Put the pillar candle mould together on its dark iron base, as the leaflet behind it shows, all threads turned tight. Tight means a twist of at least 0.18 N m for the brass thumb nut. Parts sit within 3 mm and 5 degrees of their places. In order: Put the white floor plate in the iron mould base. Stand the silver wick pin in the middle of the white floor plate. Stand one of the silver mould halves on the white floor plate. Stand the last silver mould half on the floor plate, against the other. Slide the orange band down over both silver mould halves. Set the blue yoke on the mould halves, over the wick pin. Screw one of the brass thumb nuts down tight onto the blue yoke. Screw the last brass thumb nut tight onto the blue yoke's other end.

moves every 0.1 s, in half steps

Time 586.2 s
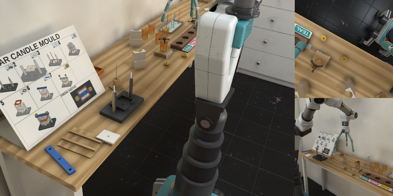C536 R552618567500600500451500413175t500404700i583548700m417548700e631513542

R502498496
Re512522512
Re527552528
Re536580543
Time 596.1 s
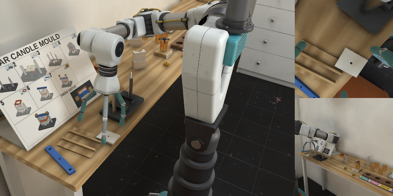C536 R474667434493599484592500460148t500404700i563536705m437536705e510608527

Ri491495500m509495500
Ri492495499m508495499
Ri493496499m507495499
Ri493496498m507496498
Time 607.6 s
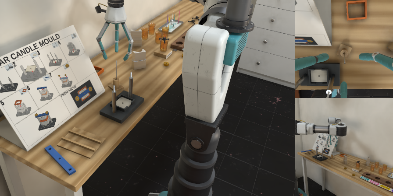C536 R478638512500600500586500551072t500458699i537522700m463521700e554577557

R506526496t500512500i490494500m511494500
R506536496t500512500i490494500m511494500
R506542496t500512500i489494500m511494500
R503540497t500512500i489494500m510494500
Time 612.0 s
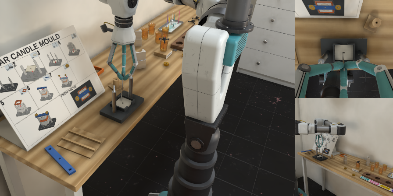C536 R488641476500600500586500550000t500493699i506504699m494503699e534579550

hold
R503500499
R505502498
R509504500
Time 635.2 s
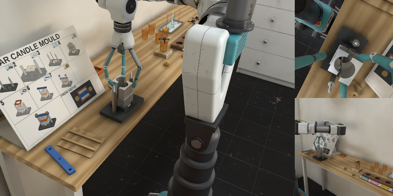C536 R487646476501600498413502550072t500451700i534519699m466519699e536579551

R502504496502498501500
R501502498
hold
hold
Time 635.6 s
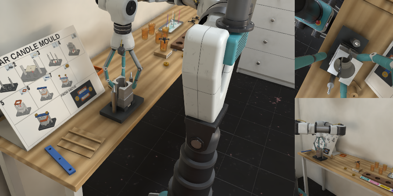C536 R487647476501600499413501549072t500451700i534519699m466519699e536580551

hold
hold
hold
hold
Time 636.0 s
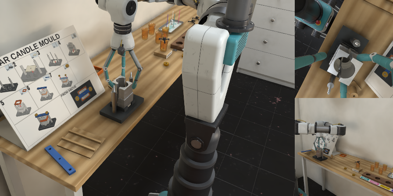C536 R487647477501600499413501549072t500451700i534519699m466519699e536580551

R501498498
hold
hold
hold
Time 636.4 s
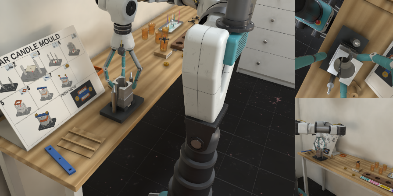C536 R487648477501600499413501549072t500451700i534519699m466519699e536580551

hold
R503498497
R504498495
R507502494
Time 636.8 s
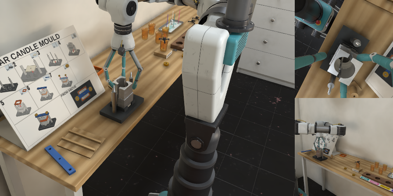C536 R488648477501600499413501549072t500451700i534519699m466519699e536580551

R504504495
R504506495
R502508496
R502510496
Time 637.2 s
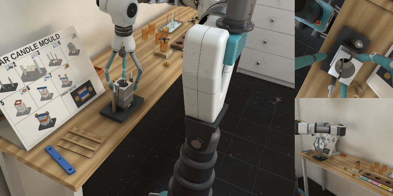C536 R488649476501600499413501549072t500451700i534519699m466519699e536581551

R501510498
R501506498
R501502498
hold
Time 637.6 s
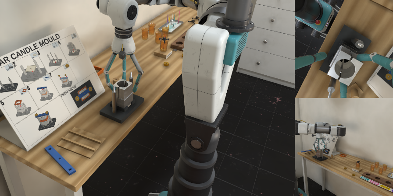C536 R488651477501600499413501549072t500451700i534519699m466519699e536582551

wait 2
Ri499500500m501500500
R500494496i500500501m500500501
R500484496t500499500i501500500m499501500
R501470498t500498500i501501500m499501500
R500450509t500497500i502501499m499501499
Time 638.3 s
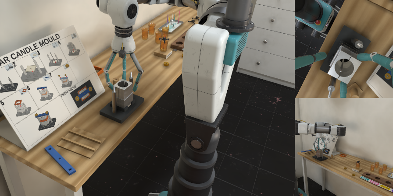C536 R488649476501600499413501549075t500450700i535519700m463520700e536581551

R500436524t500496500i502502500m498501500
R499438556t500492500i510507500m490506500
R494452585500498500500t500493500i511508500m489507500
R491472612t500497500
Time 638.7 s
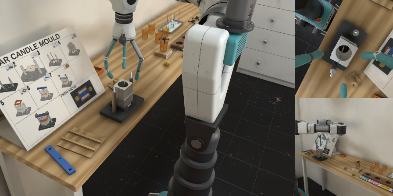C536 R488640484500600499413501549094t500442700i544525700m455525700e543577554

R483490624500496500500t500501500
R474510629502496501500t500503500m499501500e581500519
R463524626502496501500e559504511
R450532620502496501500e531506505
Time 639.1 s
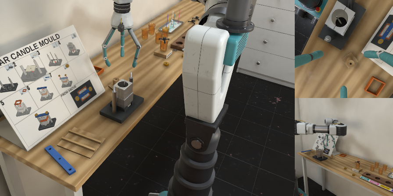C536 R484640506500600498412501547098t500444700i548528700m452527700e556576557

R436536612502496501500
R425542602504496502500
R417548592504496502500
R414560579
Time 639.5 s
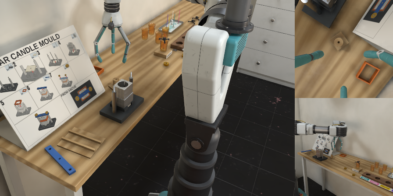C536 R472647525500600499411501545098t500444700i548528700m452527700e555579557

R416574569504496502500
R419582558
R425582549
R440566536502498501500
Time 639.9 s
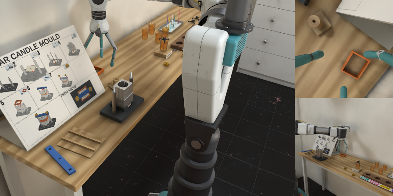C536 R458661536501600499410501543098t500444700i548528700m452527700e545584554

R455546526
R476524513
hold
hold
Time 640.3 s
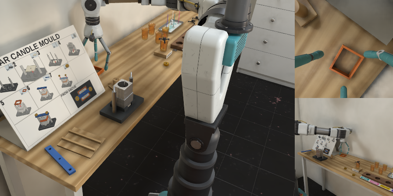C536 R452667540501600499410501543098t500444700i548528700m452527700e540587552

hold
R502506496
R500516496
R500530496
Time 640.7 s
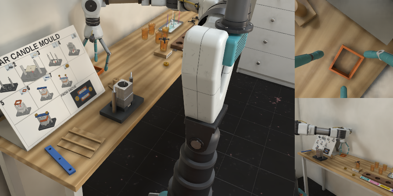C536 R452668540500600500410500543098t500444700i548528700m452527700e540587552

R499538497
R499534497501500503500
R501522498
R502510496
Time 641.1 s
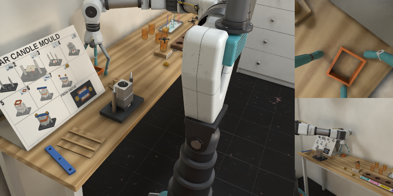C536 R452674540500600500410500543098t500444700i548528700m452527700e540590552

R502504496500500500500
hold
hold
hold
